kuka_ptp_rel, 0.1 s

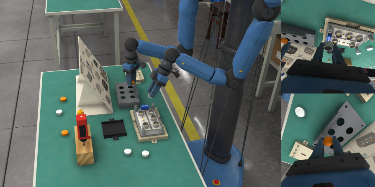R joints 26 -8 120 0 -112 49, 347 -341 93, 0 1 -100, 96 26 0, 31. L joints -54 6 107 -10 -90 22, 387 -142 132, 37 -21 -90, 50 86 0, 31. Torso joints 733. Base. Camera 1417 864 1089, -57 -60 -56, -73 68 1

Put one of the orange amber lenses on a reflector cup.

R: PTP_REL {A1 -0.01, A2 0.07, A3 -0.11, A4 0.00, A5 0.01, A6 0.01}
R: GRIP(28.1)
L: PTP_REL {A1 0.04, A2 0.06, A3 -0.10, A4 0.03, A5 0.02, A6 -0.03}
L: GRIP(27.3)
SET_base({forward 14.0, left 8.5, turn_left -0.11})
